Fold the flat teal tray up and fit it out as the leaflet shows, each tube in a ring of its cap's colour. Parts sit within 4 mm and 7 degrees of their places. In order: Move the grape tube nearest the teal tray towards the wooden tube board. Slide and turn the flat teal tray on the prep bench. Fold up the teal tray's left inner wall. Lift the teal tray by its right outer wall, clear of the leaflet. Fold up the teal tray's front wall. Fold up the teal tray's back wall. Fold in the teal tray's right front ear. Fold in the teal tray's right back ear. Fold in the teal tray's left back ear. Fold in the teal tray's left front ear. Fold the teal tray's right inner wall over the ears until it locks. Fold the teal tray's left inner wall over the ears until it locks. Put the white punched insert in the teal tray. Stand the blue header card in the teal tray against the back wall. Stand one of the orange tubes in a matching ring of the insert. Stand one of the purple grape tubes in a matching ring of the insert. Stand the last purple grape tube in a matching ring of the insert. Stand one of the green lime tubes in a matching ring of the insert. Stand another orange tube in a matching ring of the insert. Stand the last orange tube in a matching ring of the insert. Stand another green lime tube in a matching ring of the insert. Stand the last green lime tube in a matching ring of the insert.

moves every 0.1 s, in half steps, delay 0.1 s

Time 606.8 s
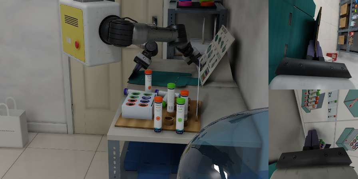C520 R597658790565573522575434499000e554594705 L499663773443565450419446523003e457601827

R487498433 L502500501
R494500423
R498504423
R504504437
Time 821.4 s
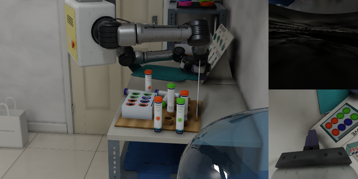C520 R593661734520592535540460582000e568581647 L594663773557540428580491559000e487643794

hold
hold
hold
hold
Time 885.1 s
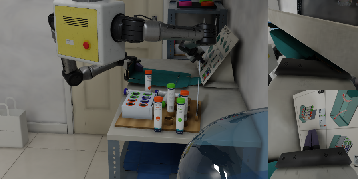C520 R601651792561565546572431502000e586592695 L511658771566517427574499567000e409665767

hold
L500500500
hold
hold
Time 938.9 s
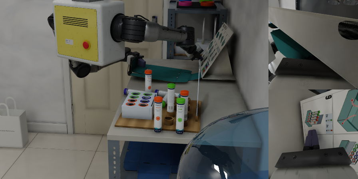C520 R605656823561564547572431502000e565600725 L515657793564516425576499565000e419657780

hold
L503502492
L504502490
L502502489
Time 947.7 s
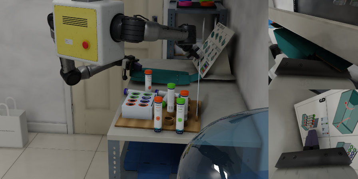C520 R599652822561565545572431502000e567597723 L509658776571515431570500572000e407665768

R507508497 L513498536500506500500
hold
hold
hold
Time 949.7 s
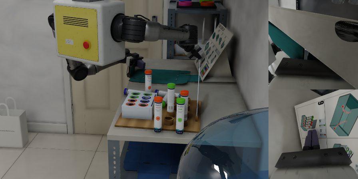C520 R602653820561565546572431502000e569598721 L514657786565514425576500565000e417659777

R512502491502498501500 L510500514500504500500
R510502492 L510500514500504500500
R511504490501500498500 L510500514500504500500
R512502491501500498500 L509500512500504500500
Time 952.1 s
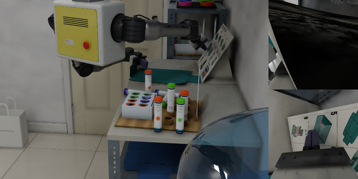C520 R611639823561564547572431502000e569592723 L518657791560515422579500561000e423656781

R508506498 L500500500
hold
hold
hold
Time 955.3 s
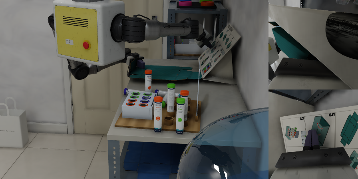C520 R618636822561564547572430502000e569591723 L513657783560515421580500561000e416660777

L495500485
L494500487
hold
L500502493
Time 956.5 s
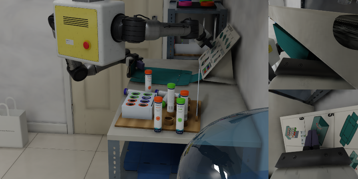C520 R618635822561564547571430502000e570591722 L513656781560515421580499561000e415661776

hold
hold
hold
hold
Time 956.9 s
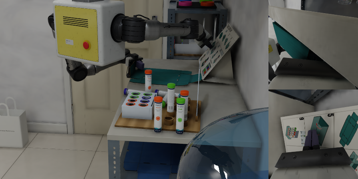C520 R618636822561564547571430502000e570591722 L512657780560515421580499561000e415661775

hold
hold
hold
L500500493
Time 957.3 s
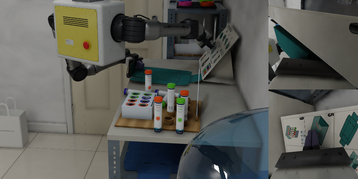C520 R618636822561563547571430502000e570591722 L512657780560515421579499561000e415661775

R511512497 L496502488
L494504482
L497502482
R519518493 L498502480
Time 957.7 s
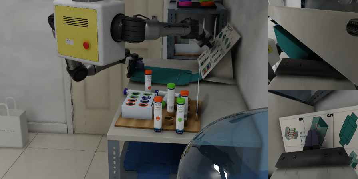C520 R618635823561564547571430502000e570591723 L511656780560515422579499561000e414661775

L500502481
L501502484
R516512493 L499502483
R518516494 L498502480
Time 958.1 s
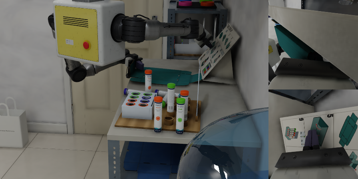C520 R618635822561564548572430502000e570590722 L512656778560515422579499561000e413662774

R520520494 L498504477
L498504473
R520522494 L502504473
hold
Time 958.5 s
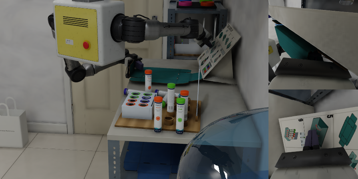C520 R617635823561564547572430502000e570590723 L511656777560516422579499561000e412662773

L503502483
hold
hold
R521520492
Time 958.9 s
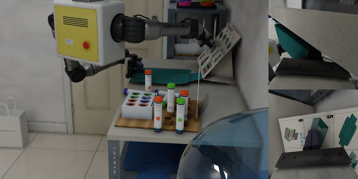C520 R617635823561564547572430502000e570590722 L511656776560515422579499561000e413662773

hold
hold
hold
hold
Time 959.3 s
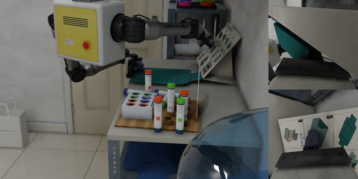C520 R617635823561564547572430502000e570590723 L511656776560515421580499560000e413662773

hold
hold
hold
hold
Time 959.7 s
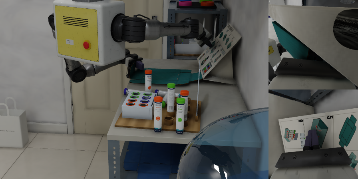C520 R618634823561564547572430502000e570590723 L511656776559515421580499560000e413662773

hold
L500502488499498502500
L500504486
L498504485
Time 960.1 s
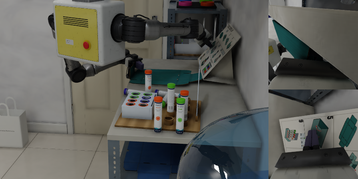C520 R618635823561564547572430502000e570590722 L511656776559514421580499560000e413662773

L497504482
R523520493 L498504480
L498504480
R521522492 L500504481
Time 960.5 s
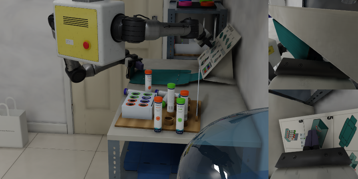C520 R618635823561564547572430502000e570590722 L511656775559515421580499560000e413663773

L499506478
L499506478
R524524491 L498504477
L499504478
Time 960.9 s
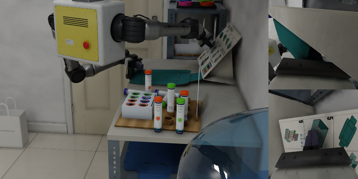C520 R618634823561564547572430502000e570590722 L511656774559515421580499560000e412663772

L499506476
R526524492 L501504475
L500506474
R499502494500500500500 L503500499500500500500
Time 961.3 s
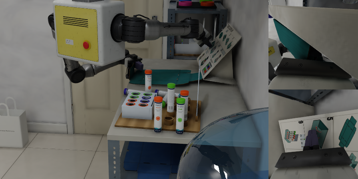C520 R617634823561564547572430502000e570590722 L510656773559515421580499560000e412663772

L503500502
hold
hold
hold
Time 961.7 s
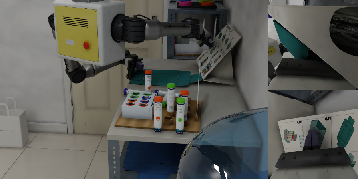C520 R617634822561564546572430502000e570589722 L511656773558514420581498559000e413663773

hold
hold
hold
hold
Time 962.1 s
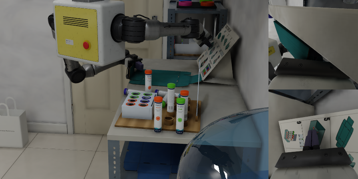C520 R617634822561564547572430502000e570590722 L511656773558515420581498559000e412663772

hold
hold
hold
hold
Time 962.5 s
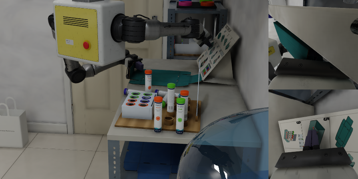C520 R617634822561564547572430502000e570590722 L511656773559514420581499559000e412663772

hold
L502502504500500500500
L504504512
R506516499 L506504518499500502500
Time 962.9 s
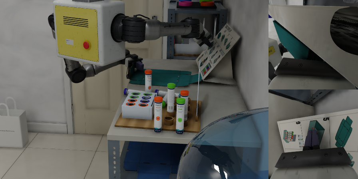C520 R617634822561564547572430502000e570590722 L511656774558514420581498558000e413662773

R498512499 L506502520500500500500
R496512500 L508502521
R493514500 L508502521500502500500
R493516500 L506504520
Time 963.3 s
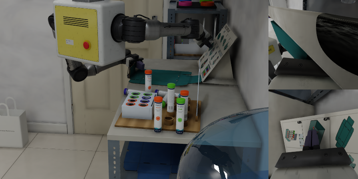C520 R617635822561564547571430502000e570591722 L513657779557514419582498558000e416660776

R494514501 L507504519
R494514499 L509502520502502501500
R494514499 L509502520
R494512499 L509502520500502500500
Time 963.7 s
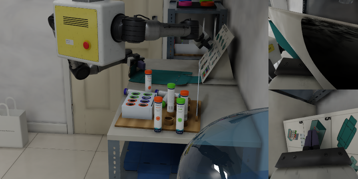C520 R615638822561564547571430502000e570592722 L514657783556514418583499556000e419658779

R493510500 L509502520
R493510500 L509504520
R492508502 L507502519500502500500
R489500503 L503502511
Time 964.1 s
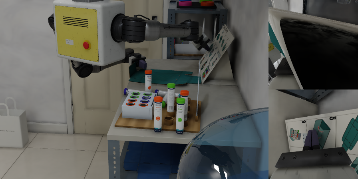C520 R614640822561564547572430502000e570593722 L516658788555514418583499555000e423656781

R485494502
R486490500
R486494500499500502500
R483510504
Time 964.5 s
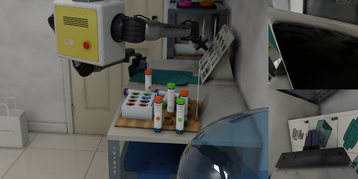C520 R611639822561564547572430502000e570592722 L516658789554514417584499555000e423656782

R481528505
R479540503 L500500500
R479540503 L500500500
R478542505
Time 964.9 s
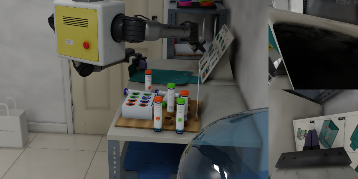C520 R607645823560565547572431502000e568596723 L516658789555514417584499555000e423655782

R478542505
R478542505e485518509
R479540503e485516509
R481536505e484518511
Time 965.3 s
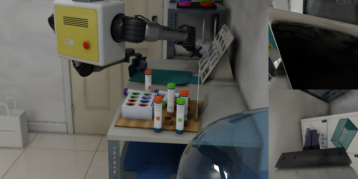C520 R602654824560564547572431502000e565600725 L516658789555514417584499555000e423655782

R483532504
R492518502
R497504501
hold
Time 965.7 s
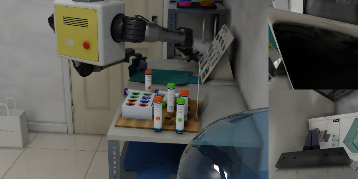C520 R599659825560565547572431502000e563603726 L516658789555514417584499555000e423655782

hold
hold
hold
hold
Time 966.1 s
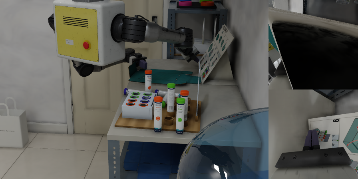C520 R599659825560565547572431502000e563603726 L516658789555514417584499555000e423656782

L499500502
hold
hold
hold
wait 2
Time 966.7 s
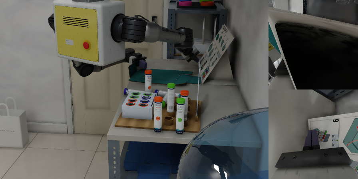C520 R600659825560565547572431502000e563603726 L516658789555514417584499555000e423655782

R502500497 L504500498 B500500502
R508500491500502500500 L508500495500502500500 B500500504
R515500483500504500500 L511500490 B500500508
R522500476500504500500 L515500488500504500500 B500500511
R526500469500506500500 L518500486500506500500 B500500514
